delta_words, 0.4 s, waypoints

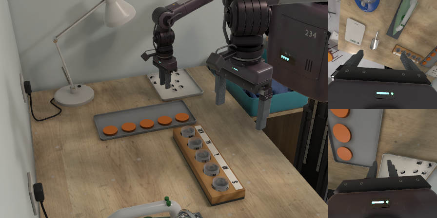R -7 887 1595, 1 100 -1, -56 1 83, 29. L 154 505 788, 0 100 0, -59 0 81, 110. Base. Camera 1774, -1 53 84, 100 1 0

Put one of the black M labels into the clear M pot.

R left 43 down 13 away 149 cw 14 L right 0
